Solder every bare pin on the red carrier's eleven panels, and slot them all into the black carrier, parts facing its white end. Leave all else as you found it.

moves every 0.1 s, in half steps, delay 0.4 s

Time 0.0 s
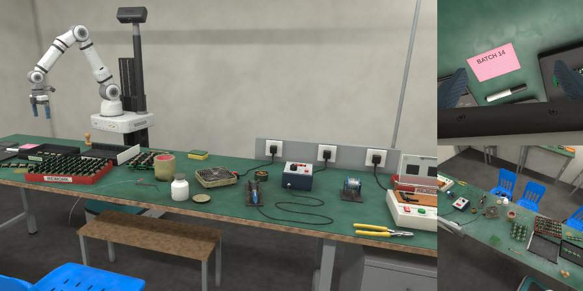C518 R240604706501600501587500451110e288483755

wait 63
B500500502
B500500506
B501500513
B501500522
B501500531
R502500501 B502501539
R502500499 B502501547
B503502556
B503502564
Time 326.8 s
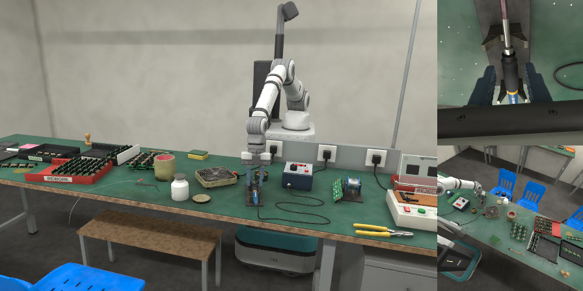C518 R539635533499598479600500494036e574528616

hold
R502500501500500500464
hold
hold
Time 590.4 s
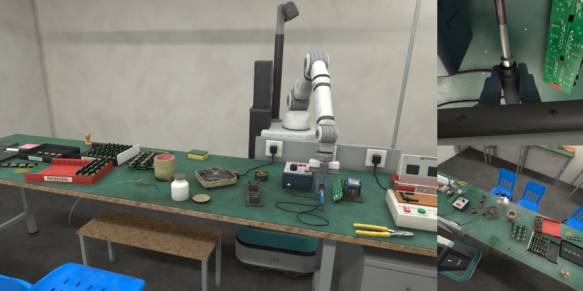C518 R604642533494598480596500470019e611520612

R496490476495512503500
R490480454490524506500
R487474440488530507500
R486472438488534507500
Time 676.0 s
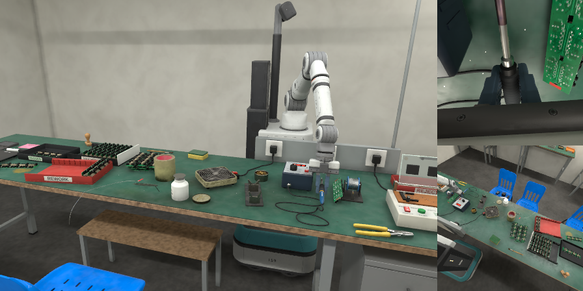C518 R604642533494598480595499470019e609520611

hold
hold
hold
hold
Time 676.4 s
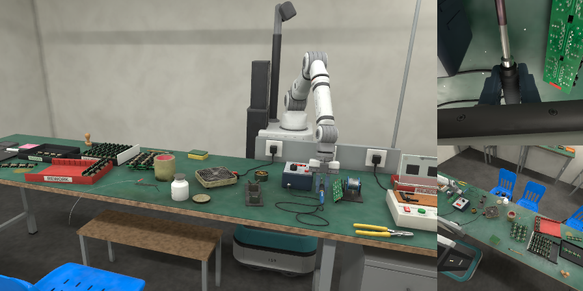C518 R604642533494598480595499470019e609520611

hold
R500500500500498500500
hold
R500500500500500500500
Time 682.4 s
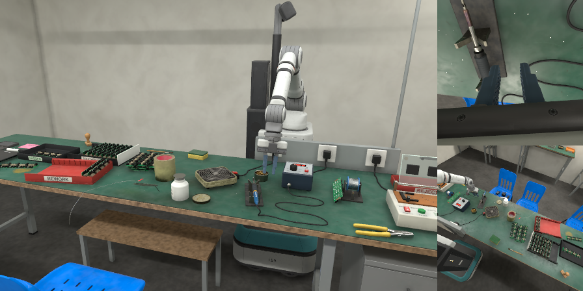C518 R555622538490598482599508491024e585513621

R602500520510510515500
R602502522510510515500
R600502521510512515500
R600502521512512516500
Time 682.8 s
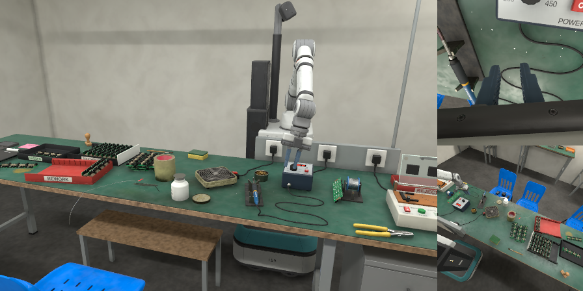C518 R576618542478597489597520487024e600506623

R602502522512510516500
R602504522510510515500
R602504522510510515500
R600506521512510518500
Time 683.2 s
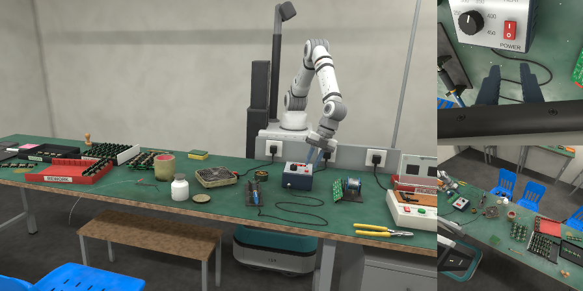C518 R598618547466594498592533481024e614507622

R590522519511510520500
R567550512511508526500
R542570505511504528500
R523570500510502525500
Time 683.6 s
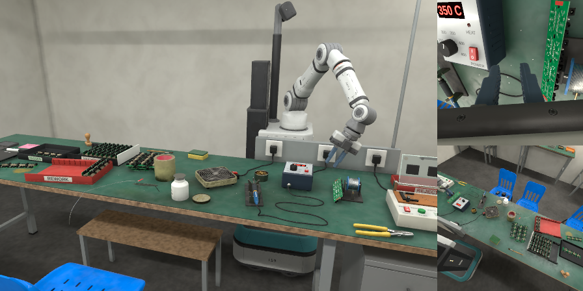C518 R619618552455589508586546477024e628511620

R508548500506500516500
R502522501502500507500
R500506500499500502500
R500500500
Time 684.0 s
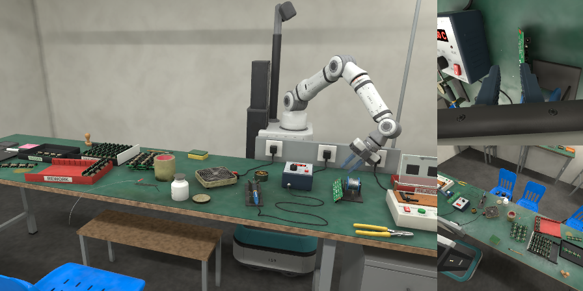C518 R634627555440578518575562477024e642526613

hold
hold
hold
hold
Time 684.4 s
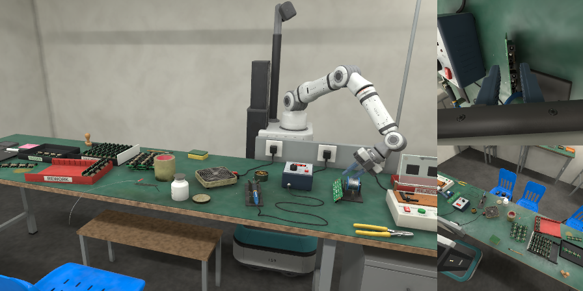C518 R636634555434573520569569478024e646534610

hold
hold
hold
hold
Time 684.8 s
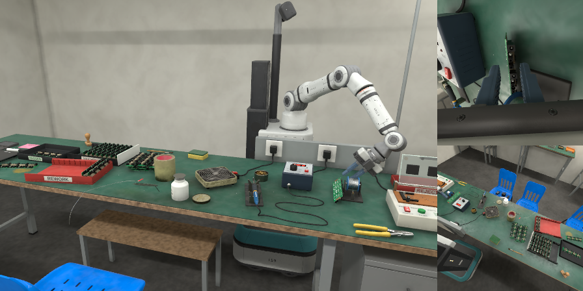C518 R636634554434573520569569478024e646534610

hold
hold
hold
hold
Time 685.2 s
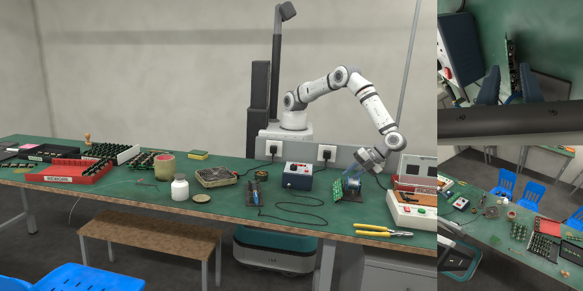C518 R636634554434573520569569478024e646534610

hold
hold
hold
hold
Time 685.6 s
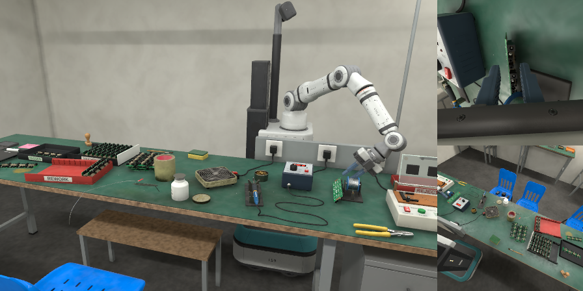C518 R636634554434573520569569478024e646534610

hold
hold
hold
hold
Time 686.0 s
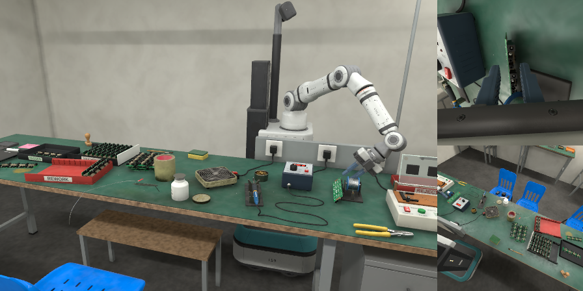C518 R636634554434573520569569478024e646534610

R487514503
R476526506
R471530507
R478524506
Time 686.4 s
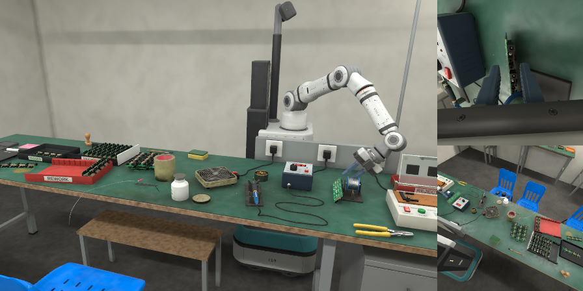C518 R636634554434573520569569478024e646534610

R488514505
hold
hold
R500500500500500500476
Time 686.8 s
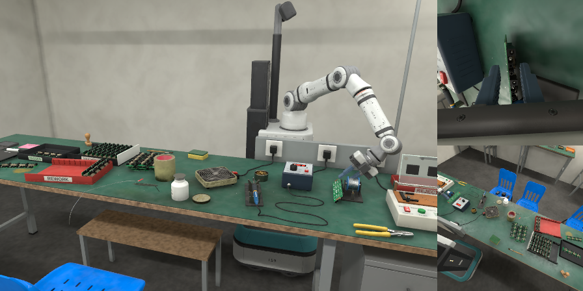C518 R631638555434573520569569478024e644535609

hold
hold
hold
hold
